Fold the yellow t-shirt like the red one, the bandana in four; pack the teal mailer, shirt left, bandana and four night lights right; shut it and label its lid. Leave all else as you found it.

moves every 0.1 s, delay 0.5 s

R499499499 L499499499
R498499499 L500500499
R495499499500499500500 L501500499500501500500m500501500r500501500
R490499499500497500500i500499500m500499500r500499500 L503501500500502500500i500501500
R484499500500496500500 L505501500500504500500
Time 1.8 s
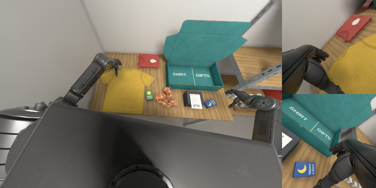C565 R641641306500600500518500598081t513490603i518589604m503590605r489590602l476588586e605602217 L460636361500600500482500402080t513510603i518411604m503410605r489410602l476412586e410606279

R477499500500494500500t500503501i500498500m500499500r500499500l500499501 L508502500500506500500t500496501i500502501m500501500r500501500l500501501
R470500500500492500500t500501500i500499501l500499500 L511502500500507500500t500499500l500501500
R462500500500490500500t500502500i500498501m500499500r500498500l500498501 L514503501500509499500t500497501i500503501m500503500r500502500l500502501
R455499500500488500500t500507502i500495502m500496500r500496500l500498501 L517504501500511499500i500501500m500501500r500501500l500499500
R448499500500486500500t500503501i500498501m500497500r500498500l500500501 L520505502500513500500t500496501r500502500l500501501
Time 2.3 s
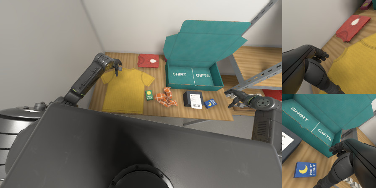C565 R640641306500600500516500599081t513490603i518588605m503589605r489589602l476588586e604602217 L461637361500600500481500402080t513510603i518412604m503411605r489411602l476412586e410606280

R442500500500484501500t500505501m500500501r500496500l500497502 L523505502501514500500t500499500i500501500m500501500r500501500l500499500
R437500500501483501500t500510501i500497500m500499500 L525505502501515500500t500498500m500501500r500503500l500503502
R435500499500482501500t500501500i500498500m500496500l500498501 L525506503501516499500t500494501i500505501m500503500r500504500l500504502
R434500499500482501500t500499499i500499499r500498500l500498501 L526506503500516499500t500498500i500503500m500503500r500502500l500502501
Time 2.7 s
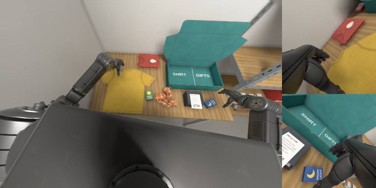C565 R630641306500600500507500600081t513492604i518586605m503588605r490587602l476586587e603603215 L465638362500600500473499404080t513508604i518415605m503413605r490413602l476414586e411606281

R434500498500482501500i500503499m500495500r500498500e490507500 L526506503500516499500t500496500i500502500m500501500r500504500l500503501
R434501498500482501500t500501499i500504498m500496500r500497500l500498501e490509502 L526506502500516500500t500487501i500506501m500503500r500503500
R434500497500481501500t500502500i500503498m500496500r500497500l500498501e490509505 L526506502500516500500t499500500i500501500m500501500r500503500
R435500497500481501500t500503500i500500499m500496500r500496500l500497501 L527506502500516500500t500493500i500505500m500504500r500502500l500502501
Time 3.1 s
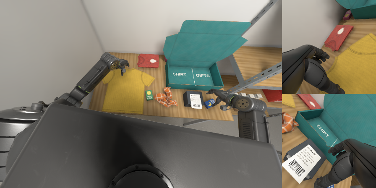C565 R611641306501600500489500599070t513501606i518581607m503586606r490583602l476583588e600604212 L473640363499600500457500410077t513505605i518416605m503414605r490415602l476415588e414606284

R435500497500481501500t500509501i500503499m500498500r500498500l500498501 L527506502500516500500t500504499i500499499r500502500
R436501498501481501500t500502500i500507498m500498500r500498500e500505514 L527505503501516499500t500501499i500502499m500505500r500503500l500502501
R436502497500480501500t500502500i500502498m500497500r500497500l500498501e504503518 L526505503501516499500t500499500i500502500m500502500r500504500l501503501
R437502496500478501500t500500499i500497498m500496500r500496500l500497501 L526506502500516499500t500487500i500507501m500504500
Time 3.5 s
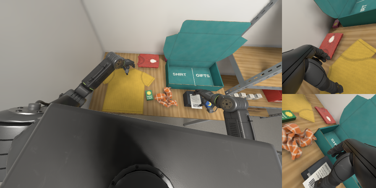C565 R589642306501600500469500595067t513499604i517579607m503580605r490580602l476581589e597606211 L482642364500600500441500419063t513495606i518421606m503417605r490419602l476419589e418606289

R438503495500477500500t500502500l500497501 L526506502500516500500t500499500i500501500m500501500r500503500l500503501
R437504494500477501500t500501500i500499500m500499500r500498500l500498501e496507527 L527506502500517500500t500494500i500505500m500503500l500502501
R437506493500477501500t500511500i500499501m500496500r500496500l500497500e499505531 L526506502500517500500t500504499i500499499m500503500r500502500l500502501
R438508492500477501500t500502500i500498500m500497500r500497500l500497500e495506532 L527505503500516499500t500501500i500500499m500501500r500503500l500502501
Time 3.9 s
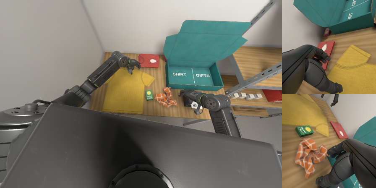C565 R567642305500600500449500586061t513504605i517580607m503576605r490577602l476579590e595609214 L491644365500600500427500432062t513497605i518423605m503422605r490422602l476421590e424605293

R439509492500477501500t500501500m500497500r500497500l500497500e489509532 L527505503501516499500t500491499i500505500m500504500r500504500l500503500
R439509492500477501500t500499500i501494499m500498500r500498500l500499499e485510534 L526506502501516500500t500499500i500503500m500505500l500503500
R440510491500478500500t500507499i500501500l500501499e487507538 L526506502501516500500t500494499i500505500m500503500r500503500l500503500
R443510491500479500500t501517497i500497500m500495499r500498500l499501498e484507537 L525505502500515500500t500503500i500501500m500503500
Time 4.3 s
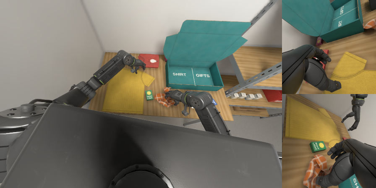C565 R549643304500600500431500572056t513506605i517576606m503573605r490574602l476575592e594611221 L499647366500600500417500445053t513491605i518427606m503424605r490426602l477424591e430604298

R448510491500480500500t500501500i500496500m500497500r500498500l499503498 L523504502500514500500t500502500m500501500r500501500l500500499
R454509492500482501500i500497500r500498500e479506528 L520504501500512500500t500501500i500501500r500501500l500501500
R459508493500484501500i500496500l500499499e484503528 L518503501500511500500t500501500i500501500
R466506494500487501500r500499500l500498500e488500525 L514503501500509500500t500498500m500501500r500502500l500502500
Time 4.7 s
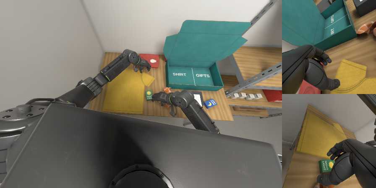C565 R526646301500600500413500549048t513510605i518571605m504569605r490570602l478568593e591614231 L509649367500600500407500464044t513487605i518431605m504429605r490430602l477428592e438602303

R473505495500490500500t500499500 L512502500501507500500t500501500m500503500r500501500
R481504496500493500500r500499500 L509501500501505500500t500501500
R487503496500495500500m500499500 L506501499501504500500t500501500
R492501497t500501500
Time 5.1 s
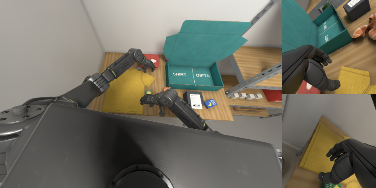C565 R511649299501600500405501531040t513515604i518569606m504566605r490568602l477570592e585616242 L516651368500600500402500478044t513488605i518432605m504430605r490431602l477429591e448599307

L501499499500501500500
hold
hold
hold
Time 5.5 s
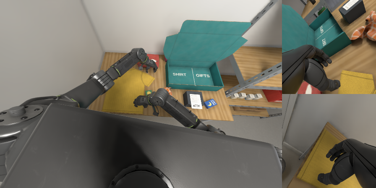C565 R500652297500600500402500517041t513512605i517566606m504566605r490567602l477568592e581616249 L521652369500600500401500488043t513489604i518433605m504433605r490432602l477431591e454596309

hold
hold
L499498498
hold
hold
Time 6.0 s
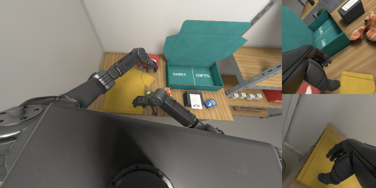C565 R499652297500600500401500516040t513513605i517566606m504565605r490566602l477568592e579617250 L521652369500600500401500489043t513489604i518433605m504433605r490432602l477431591e455596309

L500499498
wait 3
R500502498 L499502499
R500508498e501509501 L499508499e501508501
R500517498e501518501 L499517499e501517501
R499526499e500526501 L500526498e502525501
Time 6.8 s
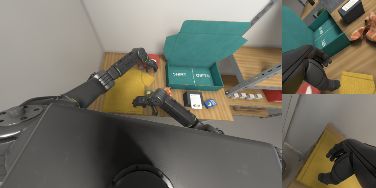C565 R499652297500600500401500516040t513513605i517566606m504565605r490566602l477568592e579617250 L521652368500600500401500489043t513489604i518433605m504433605r490432602l477431591e455596309

R499531500e500527500 L500531499e503527500
R500531500e500527500 L500530499e503527500
R500529499e500527500 L500529499e503526500
R500527499e500527500 L500526499e502526500
R500524499e500527501 L500524498e501526501
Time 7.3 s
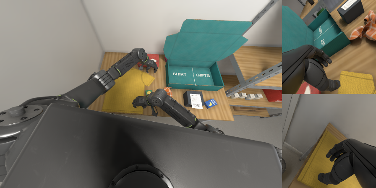C565 R499652296500600500401500516040t513513605i517566606m504565605r490566602l477568592e580617250 L521652369500600500401500489043t513489604i518433605m504433605r490432602l477431591e455596310

R500518499e500525502 L500518499e498524501
hold
hold
hold
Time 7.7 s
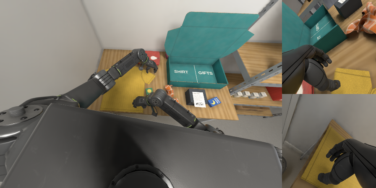C565 R499653296500600500401500516040t513513605i517566606m504565605r490566602l477568592e580617249 L521653368500600500401500489043t513489604i518433605m504433605r490432602l477431591e455596309

hold
R499503499500499500500i500499500l500499500 L499501498
R499505499r500499500 L499504498
R499508499l500499500 L500508499
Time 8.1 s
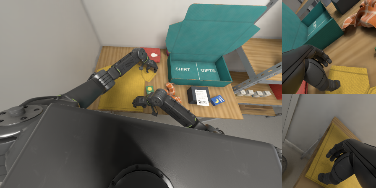C565 R499652296500600500401500516040t513513605i517566606m504565605r490566602l477568592e580617250 L521652368500600500401500489043t513489604i518433605m504433605r490432602l477431591e455596309

R499511498500499500500t500501500i500499500m500499500r500499500l500499500 L500511499
R499513498500498500500 L500513499
R499515497r500499500l500499500 L500513498
R499515498501498500500t500501500i500499500m500499500 L500513498
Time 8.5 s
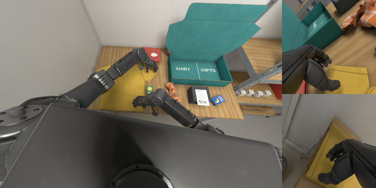C565 R499652296500600500401500516040t513513605i517566606m504565605r490566602l477568592e580617250 L521652369500600500401500489043t513489604i518433605m504433605r490432602l477431591e455596310

R499514498501498500500 L499513498
R499511498 L500511498
R499508498 L500508499
hold
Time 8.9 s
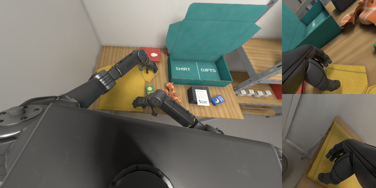C565 R499655296500600500401500514039t513514605i517565606m504565605r490565602l477567592e579617249 L521655368500600500401500489043t513489604i518433605m504433605r490432602l477431591e456596309

R500502499
hold
hold
hold
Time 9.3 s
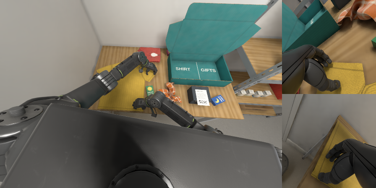C565 R498660296500600500401500512037t513514605i517564606m504564605r490565602l477566592e579617249 L521660368500600500401500489043t513489604i518433605m504433605r490432602l477431591e458596309

L500500498
R500501499 L500501498
R500502499 L500502498
R500503499 L499503499
R500503499 L499503499
R500503499 L499503499
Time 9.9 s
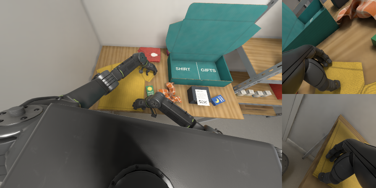C565 R498661296500600500401500512037t513515605i517564606m504564605r490565602l477566592e579617249 L521661368500600500401500489043t513489604i518433605m504433605r490432602l477431591e459596309

R499503499t500502500i500498500m500499500r500495500l500495500 L499502499t500498500i500501500r500505500l500504500
R498503500t500507499i500495499m500498499r500493500l500493500 L499502499t501490499i500505500m500503500r500506500l500506500
R497503500t500504500i500496500m500497500r500497500l500497500 L498502498t501480496i500510499m500506499
R497503500t500510498i500493499m500497499r500496500l500496500 L497502498t502470491i500517497m500509498r500504500l500503500
